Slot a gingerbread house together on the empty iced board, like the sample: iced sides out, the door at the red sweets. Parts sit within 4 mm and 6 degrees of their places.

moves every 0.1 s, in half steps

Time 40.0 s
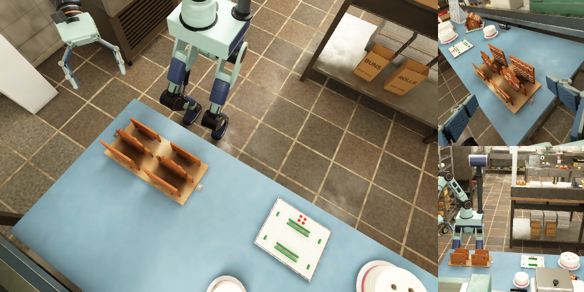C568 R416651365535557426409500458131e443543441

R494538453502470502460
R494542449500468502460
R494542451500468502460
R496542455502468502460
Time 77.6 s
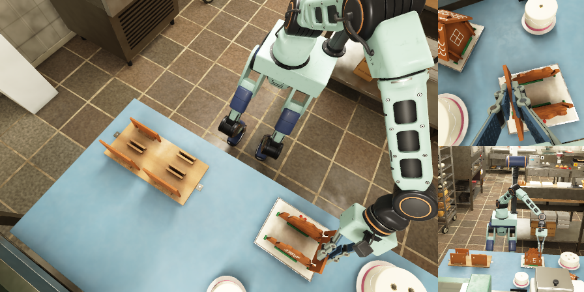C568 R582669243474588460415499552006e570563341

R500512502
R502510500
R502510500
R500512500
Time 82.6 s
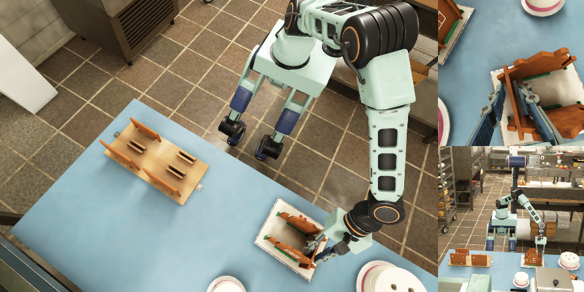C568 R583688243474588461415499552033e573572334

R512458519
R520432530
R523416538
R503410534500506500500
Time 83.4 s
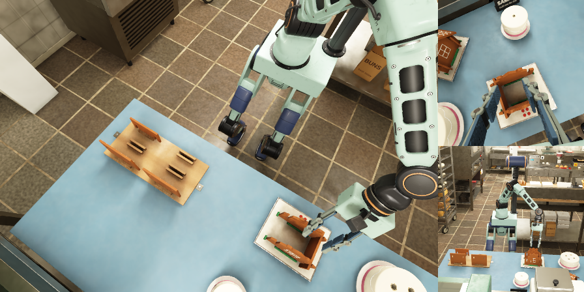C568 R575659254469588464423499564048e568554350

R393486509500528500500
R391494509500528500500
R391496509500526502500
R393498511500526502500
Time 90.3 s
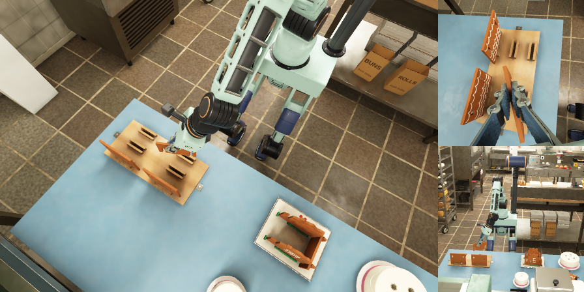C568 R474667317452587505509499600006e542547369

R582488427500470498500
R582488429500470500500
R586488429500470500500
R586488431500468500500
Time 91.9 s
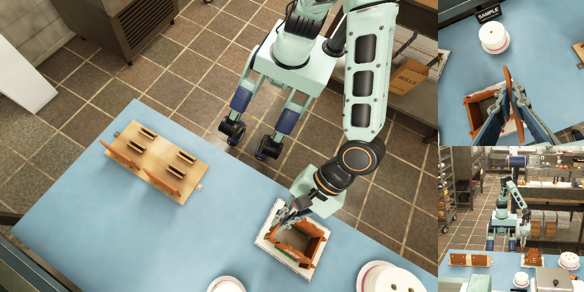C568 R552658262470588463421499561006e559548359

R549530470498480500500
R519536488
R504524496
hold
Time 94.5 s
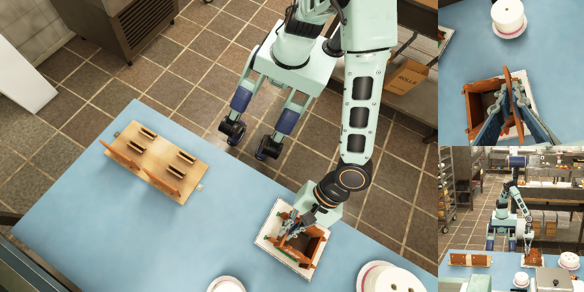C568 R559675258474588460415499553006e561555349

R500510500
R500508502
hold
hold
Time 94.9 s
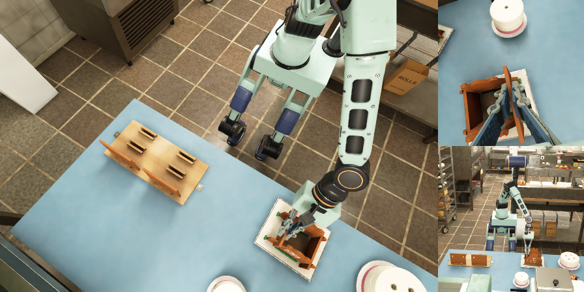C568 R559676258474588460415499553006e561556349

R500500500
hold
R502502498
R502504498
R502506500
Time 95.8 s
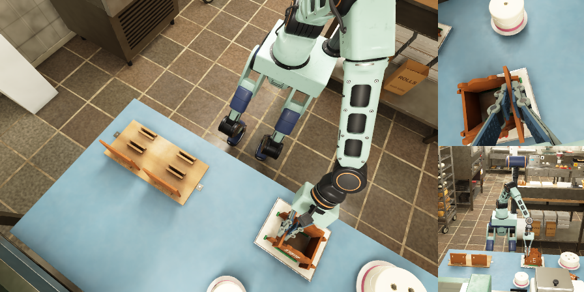C568 R559679258474588460415498553006e561557347

R500510500
R502510500
R500512500
R498512500
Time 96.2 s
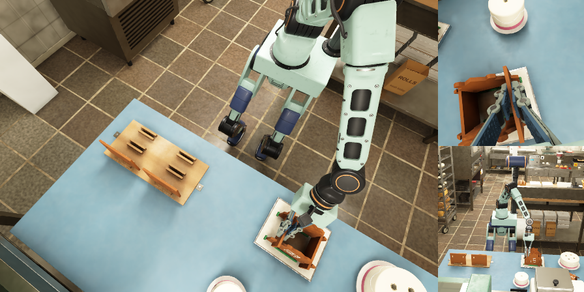C568 R560682258473588460415498553006e563558346

R500510500
R500510502
R500512500
R502512500
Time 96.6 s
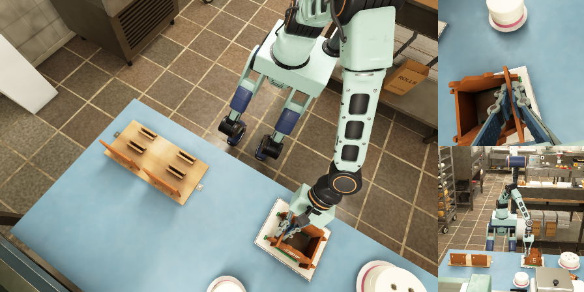C568 R559684258473588460415498553006e563560345

R502510500
R500510500
R500512500
R500512500
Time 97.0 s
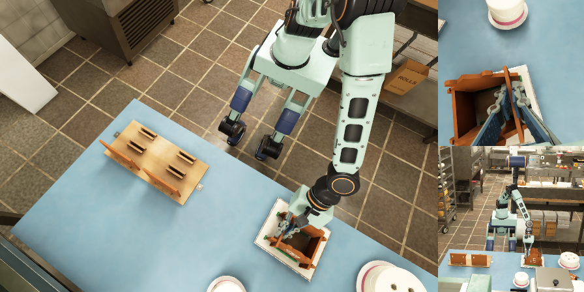C568 R560687258473588460415498553006e564561344

R500510500
R500510500
R500510500
hold
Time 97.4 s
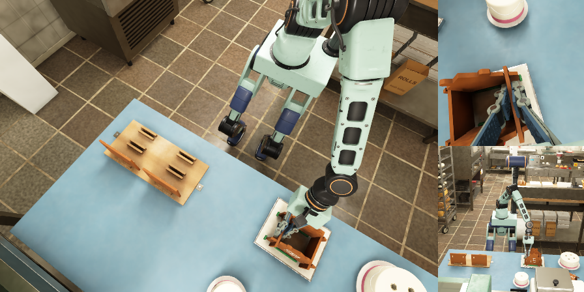C568 R560689258473588460415498553006e564562342

hold
R500502500500500500516
hold
hold
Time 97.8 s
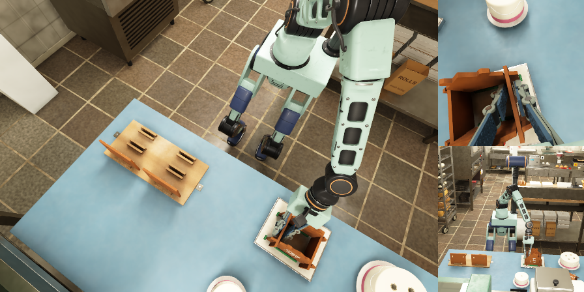C568 R560689258473588460415498553018e564562342

hold
R502492504500500500526
R509470515
R518444526
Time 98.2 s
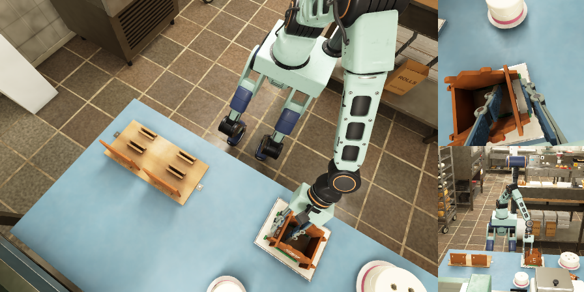C568 R561685260473587460415498553046e564560344

R523420534
R513410533498498500500
R481412514492490497500
R444422495486482497500
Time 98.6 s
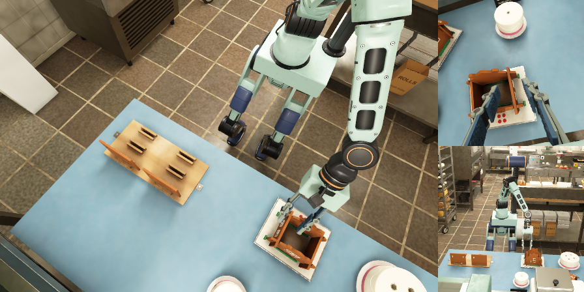C568 R560666264476586454413501548048e563548358

R418438477484476499500
R408454468482472500500
R407470466480470504500
R412482469479468506500
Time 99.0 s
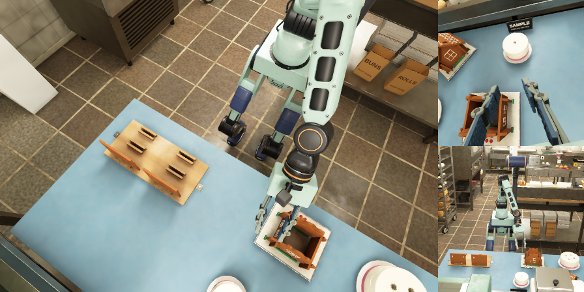C568 R541657258486578439404505528048e553545366

R416490469481466508500
R416492471481468508500
R416492471481468508500
R416490469481466508500
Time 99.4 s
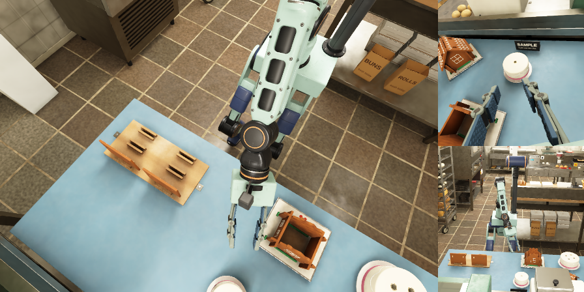C568 R523656251499569427400502503048e544548365

R416492475481466508500
R417494483483466509500
R418494497485466509500
R418496515489466507500
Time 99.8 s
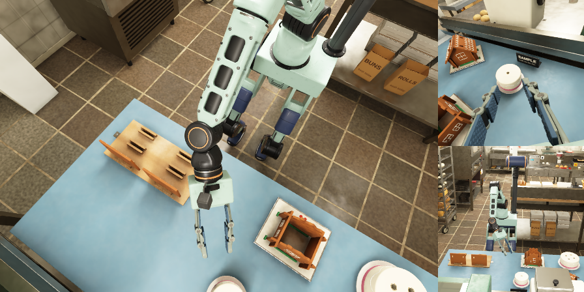C568 R508655248513561422402495480048e531556363

R419496537491464507500
R423496554493464507500
R426500568497464510500
R429502578501464510500
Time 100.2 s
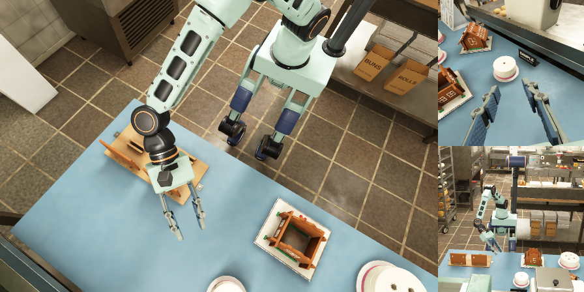C568 R489654261532560427413487452048e519564365

R429506582505464508500
R429512584509466507500
R431518585515468507500
R431522583519468508500
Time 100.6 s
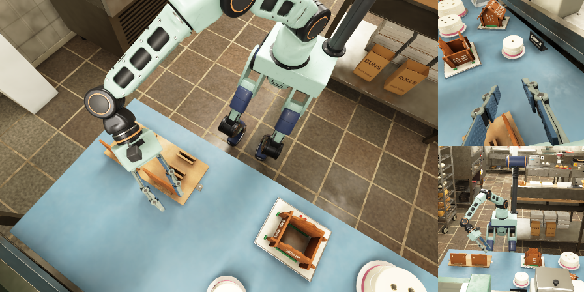C568 R473657280545568442429488430048e509573367

R431526581523470508500
R435534577525472508500
R448544566523476508500
R466552549521480508500
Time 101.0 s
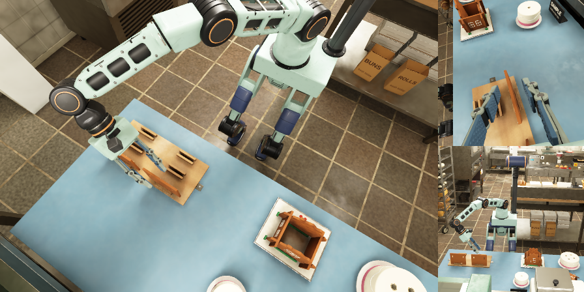C568 R460665296550579465445498417048e500591365

R492548521512488505500
R510536499504494502500
R511518493
hold
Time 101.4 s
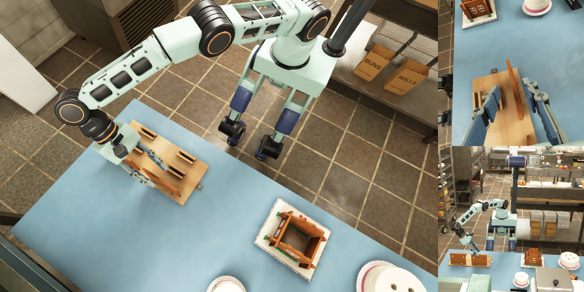C568 R461671297550581470449500414048e499597363

R500500498
hold
R502504496500500500477
R509514489
R515526483
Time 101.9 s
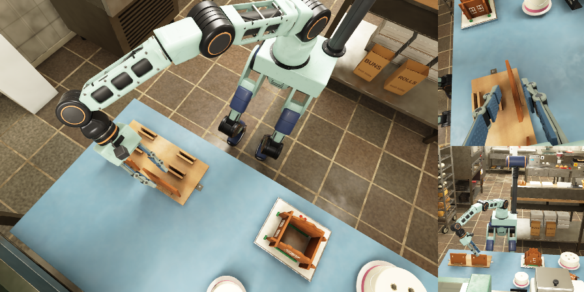C568 R462672296550581470449500414039e499597362

R519530484
R519530486
R515526487
R513520491
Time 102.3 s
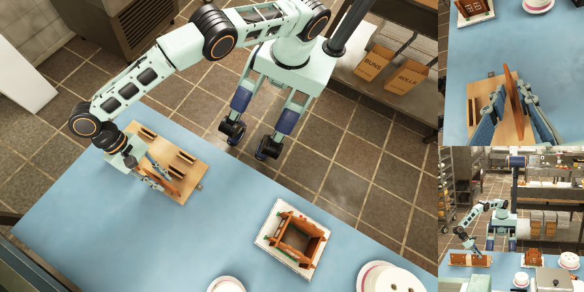C568 R465678293551581470449500414025e501597360

R506510497
R502502500
hold
R498500500500500500475
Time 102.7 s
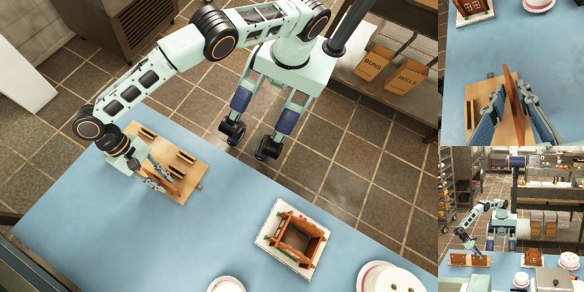C568 R467680292550581470449500414025e501597360

hold
hold
hold
hold
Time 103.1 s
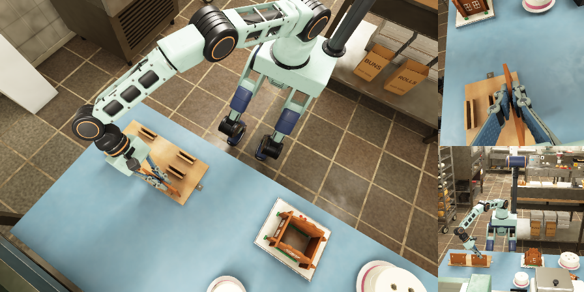C568 R466680292550581470449500414007e501597360

hold
R500496500
R500482500
R500464500
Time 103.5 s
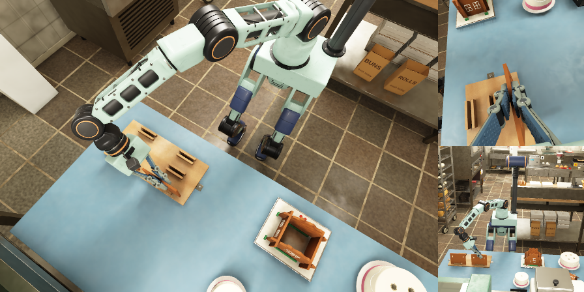C568 R466679292551581470449500414006e501597360

R500452500
R500448500
R500450500
R500458500
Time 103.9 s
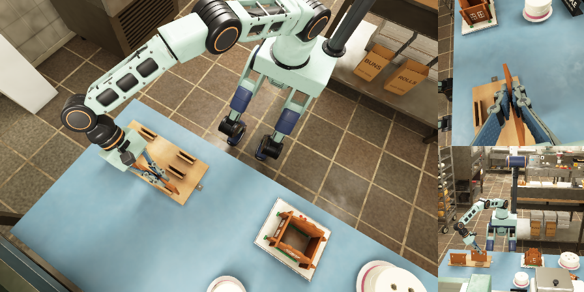C568 R466669292550581470449500414006e503592361

R500478500
R500492500
hold
hold
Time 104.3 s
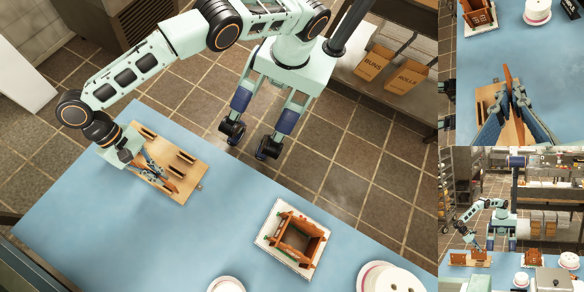C568 R466665292550581470449500414006e503591361

R518490496502508494500
R539478491503516490500
R555466489503524486500
R565460487505528482500
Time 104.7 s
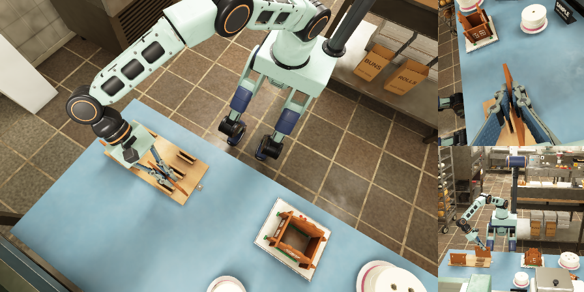C568 R475660290553577464437507422006e507581362

R569458486506530480500
R571456486506530480500
R573458486506530480500
R576462484504528480500
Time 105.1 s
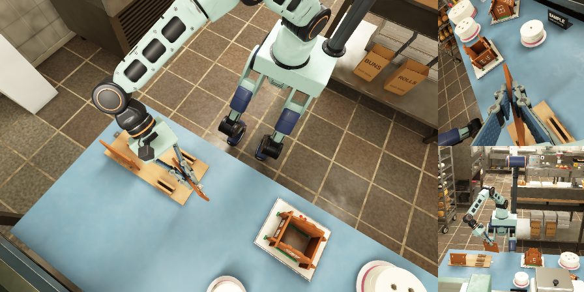C568 R491651287554571455423519439006e516566366

R584470481504530480500
R590478481506530480500
R598488480506528480500
R600496478505528482500
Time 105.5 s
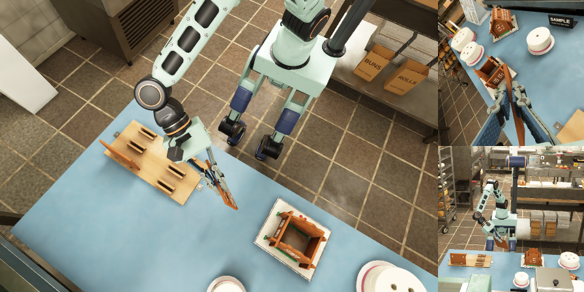C568 R512647283552565445415533459006e528554370

R600500474505530482500
R597500468504530480500
R590498461504528480500
R582496457506528480500
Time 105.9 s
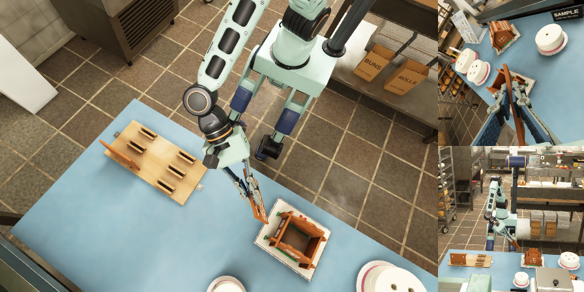C568 R530647277548560436413544477006e538547372

R580494453506530480500
R576494452504532480500e541488495
R576494450504532480500
R574494450504530480500
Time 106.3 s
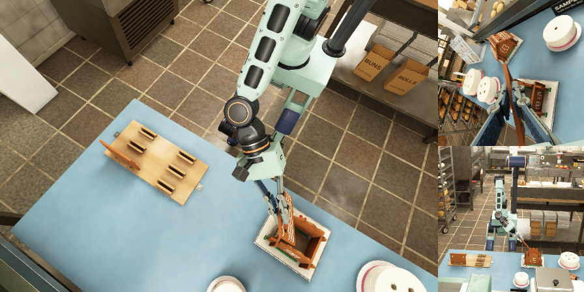C568 R549646265540556427419559502006e546544371

R572494450503530482500
R575496448503530482500
R577506448504530480500
R577522448504530480500
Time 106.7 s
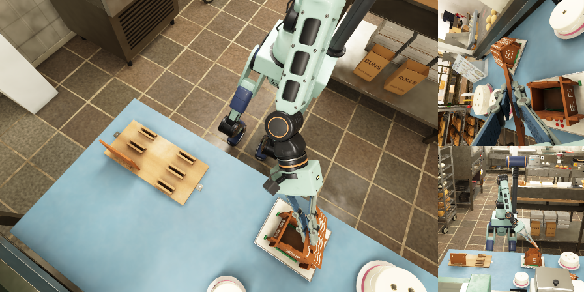C568 R565647254530554421431570521006e553544368

R570544454503526482500
R564564459503524486500
R547576468503520490500
R528578480501514492500
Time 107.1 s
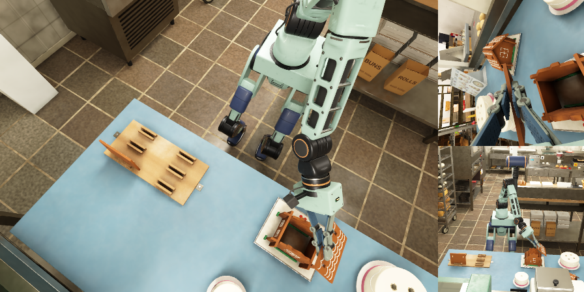C568 R578661246522553418443575534006e561551355

R504560494501508494500
R488542503500504498500
R490518505
R496506502
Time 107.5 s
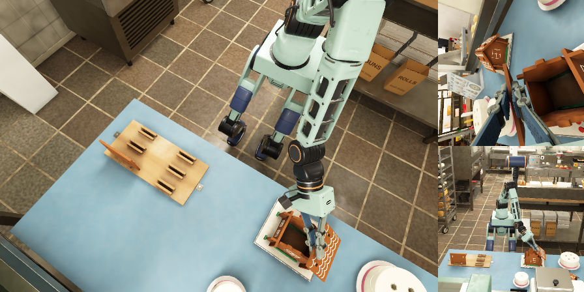C568 R577669247521553418445576535006e562556349

hold
hold
R498502502
R498506504
R498508506500498502500
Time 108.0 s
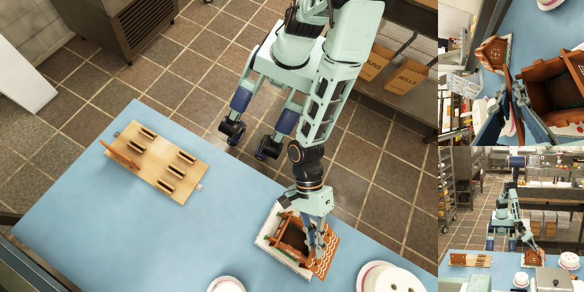C568 R577670247521553418445576535006e562556348

R496510506
R494510503
R494510503
R494508503
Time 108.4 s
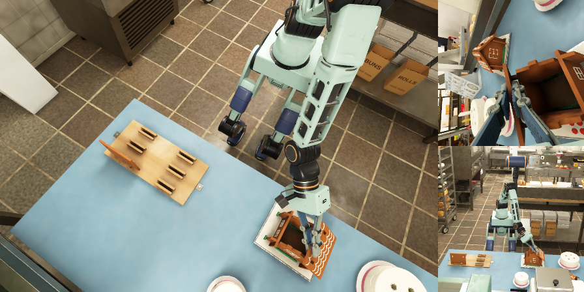C568 R576672248521553418444576534006e561557347

R494508505
R490512505
R494508503
R494508503
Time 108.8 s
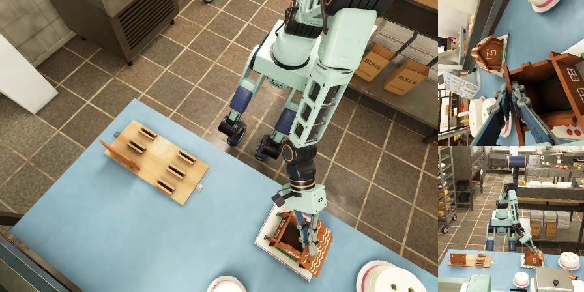C568 R574674249521553418444575535006e560558346

R496506504
hold
R498502502
hold
hold
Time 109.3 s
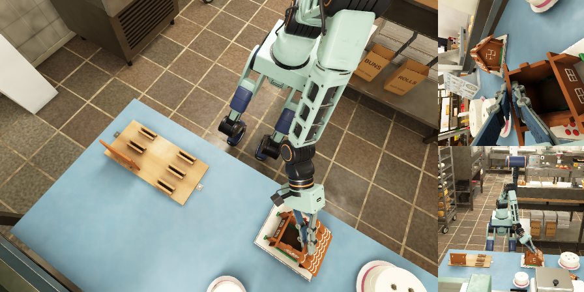C568 R574674249521553418445576535006e560559346

R498502500500500500516
hold
hold
hold
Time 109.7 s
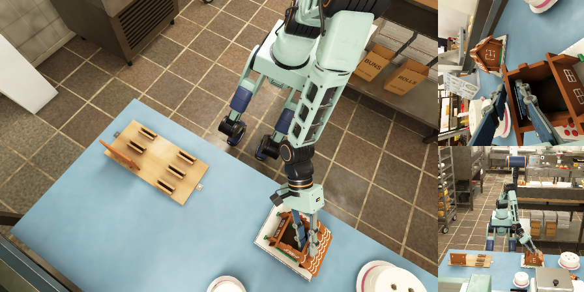C568 R573675249521553418445576535022e559559346

R499494508500500502526
R494480530
R484466553502500500500
R470458568506502501500
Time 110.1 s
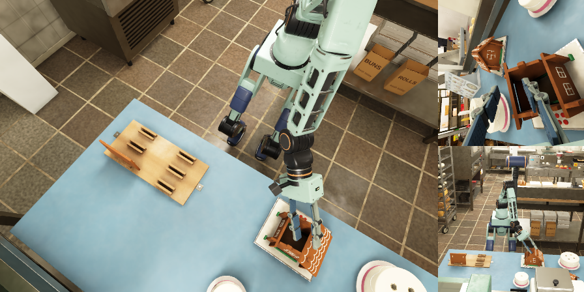C568 R571670257520554418444575536048e559554351

R458468565514506501500
R447492540524512504500
R436512519532518507500
R431518510534520507500
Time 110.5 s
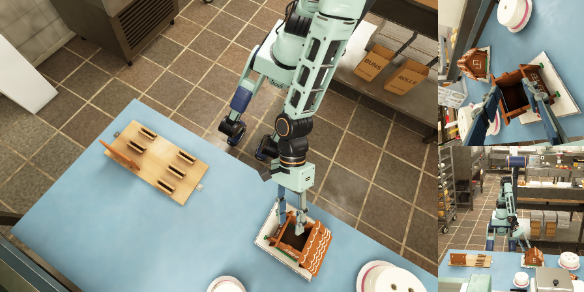C568 R559669265510569428446565554048e558547362

R429516510531522509500
R425516512527524512500
R425516512525526514500
R423514512523526518500
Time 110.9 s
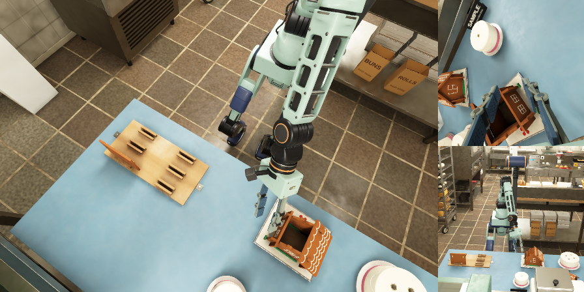C568 R544672267494581441452549573048e557546362

R421512509520526520500
R421510511518528520500
R421510513518528520500e537518467
R420508515516528519500e529522466
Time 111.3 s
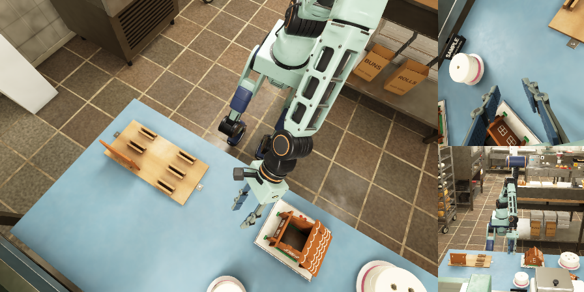C568 R525674270470586459464529589048e565549356

R418506517516528519500e523526466
R420506523518528520500e517528465
R417504527518530520500
R417502529517530517500
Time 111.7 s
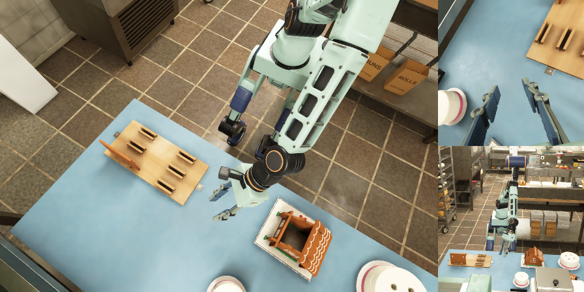C568 R509675275453585477479515597048e567555349

R417500533515532515500
R417500537515532515500
R421500538515530517500
R423502536514530519500
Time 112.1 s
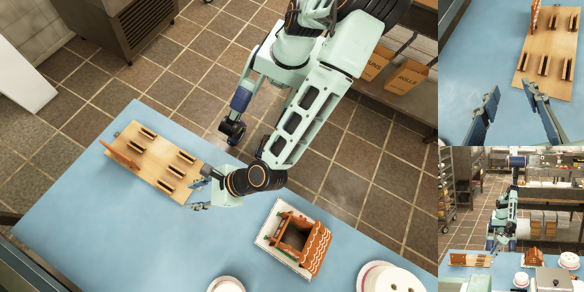C568 R489675283439579501504501600048e565562342

R425504536512530519500
R427508534510530521500e481554462
R429510534508530523500e481560462
R435512531508528525500e487566461
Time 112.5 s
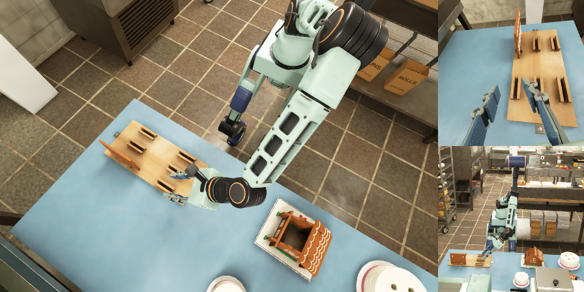C568 R473677291430568522527496596048e561574334

R437514531508526527500
R439516529508526529500
R437518531506524527500
R435524531504520522500
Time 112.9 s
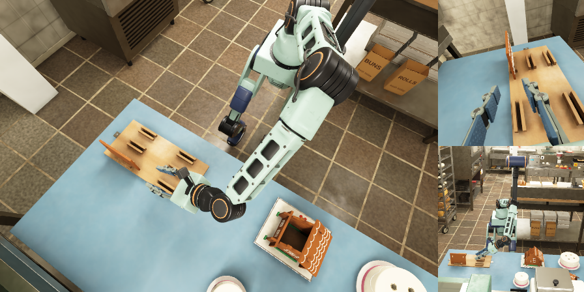C568 R460680297425553539546499589048e558591326

R437526535504516518500
R448526528503508510500
R466516517500502504500
R485506509
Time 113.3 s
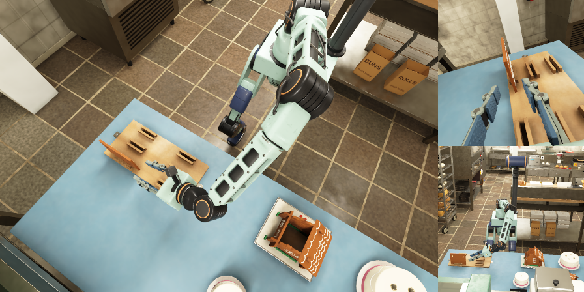C568 R450684302424547545551501586048e551601324

hold
hold
R487506509500500498476
R474514518502500498500
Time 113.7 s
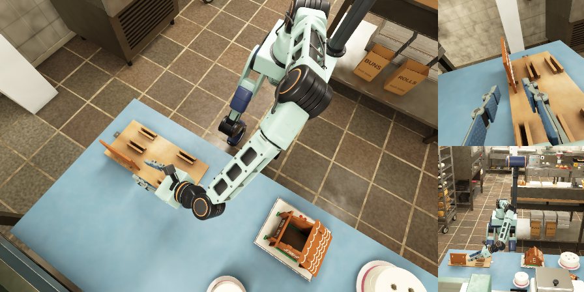C568 R449685303424547545551500586048e550601325

R468518521
R470518518
R473516516
R479514512
